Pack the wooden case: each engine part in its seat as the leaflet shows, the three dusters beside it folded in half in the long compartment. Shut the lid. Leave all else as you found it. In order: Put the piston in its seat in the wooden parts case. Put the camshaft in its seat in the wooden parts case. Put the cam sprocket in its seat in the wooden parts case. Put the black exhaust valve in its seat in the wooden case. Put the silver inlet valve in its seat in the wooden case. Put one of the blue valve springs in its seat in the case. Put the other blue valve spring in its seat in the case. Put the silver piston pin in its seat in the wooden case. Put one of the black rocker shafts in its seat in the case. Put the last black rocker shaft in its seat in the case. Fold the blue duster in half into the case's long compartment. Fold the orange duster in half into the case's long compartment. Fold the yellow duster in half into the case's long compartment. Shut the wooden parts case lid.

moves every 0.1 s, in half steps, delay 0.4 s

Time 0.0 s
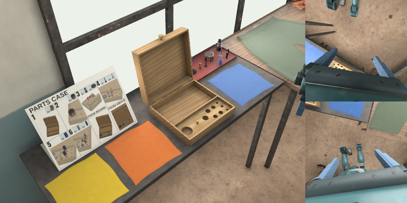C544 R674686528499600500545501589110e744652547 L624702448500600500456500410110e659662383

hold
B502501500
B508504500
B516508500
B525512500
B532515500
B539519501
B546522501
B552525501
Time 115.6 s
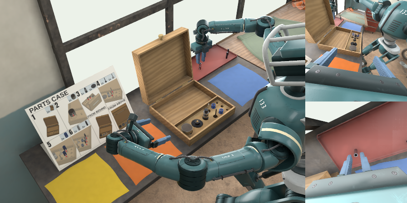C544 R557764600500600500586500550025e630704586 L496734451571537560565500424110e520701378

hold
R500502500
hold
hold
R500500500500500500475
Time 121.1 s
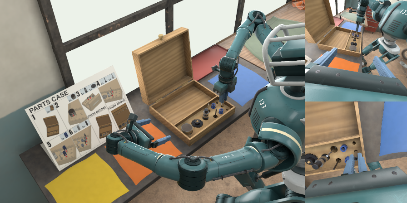C544 R573762517500600500576500565012e614692578 L496734451571537560565500424110e520701378

R500500500
hold
hold
hold
hold
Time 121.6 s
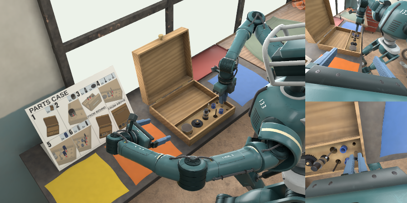C544 R573763518500600500576500565012e613693579 L496734451571537560565500424110e520701378

R500502500
R500504500
R500504500
R500504500
R500506500
R500508500
R500508500
R500508500
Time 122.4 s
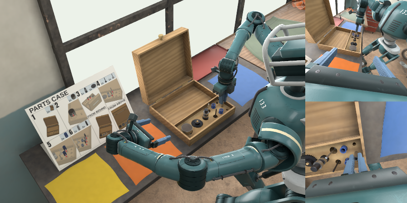C544 R573764518500600500576500565012e613693579 L496734451571537560565500424110e520701378

R500508500
R500508500
R500508500
R500506500
R500504500
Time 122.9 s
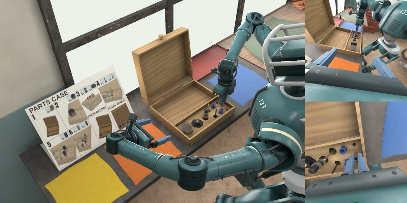C544 R573765518500600500576500565012e612694579 L496734451571537560565500424110e520701378

R500504500
R500504500
R500504500
hold
R500504500
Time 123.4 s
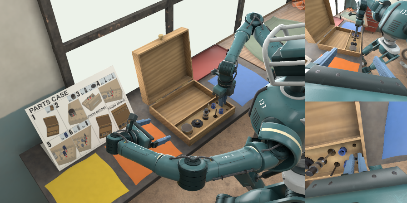C544 R573767518501600500576500565012e612695579 L496734451571537560565500424110e520701378

R500500500
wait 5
R500500500500500500510
R500500500500500500505
hold
hold
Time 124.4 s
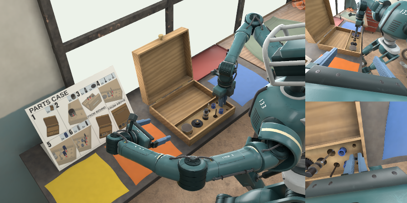C544 R573768518500600500576500565012e612695579 L496734451571537560565500424110e520701378

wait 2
R500490500
R500478500
R500456500
R500440502
R504434511500502500500
R509438527500504500500
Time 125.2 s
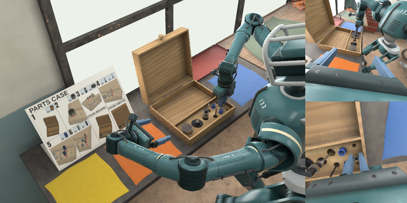C544 R573768518501600500576500565017e612695579 L496734451571537560565500424110e520701378

R516456552500510500500
R521478571500514500503e580512524
R526492585502516500500
R526494589502518500504
R527496591500518500500
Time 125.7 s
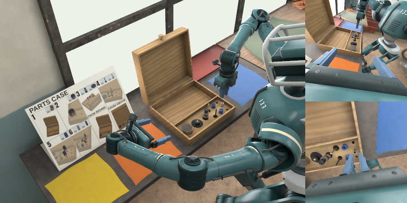C544 R574753520500600500577500564017e619690580 L496734450571537560565500424110e520701378

R527496591500518500500
R527498591502516500500
R525498591502516500500
R523502591502514500500
R519504592502512500500
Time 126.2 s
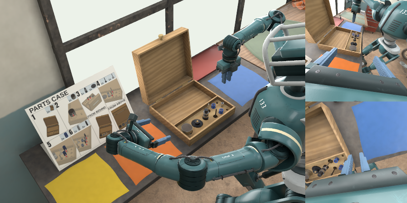C544 R579749539500600500585500553021e641698585 L496734450571537560565500424110e520701378

R517506592502510500500
R517508592502510500500
R517508592502512500500
R517508592500512500500
R517508592500510500500
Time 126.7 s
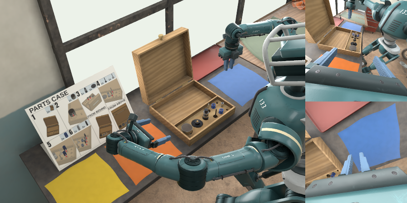C544 R587749566500600500592501540021e658708585 L496734451571537560565500424110e520701378

R517508592502510500500
R515508591502510500500
R515508591502510500500
R517508592502510500500
R517510591502510502500
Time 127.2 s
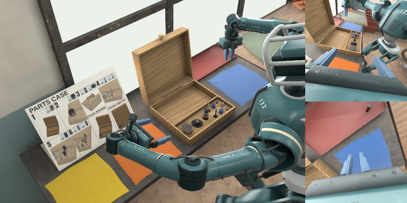C544 R592752590500600499595501531021e665712584 L496734451571537560565500424110e520701378

R512518577502510502500e488490502
R509526559502508500500
R504534534
R502540512
R498528500
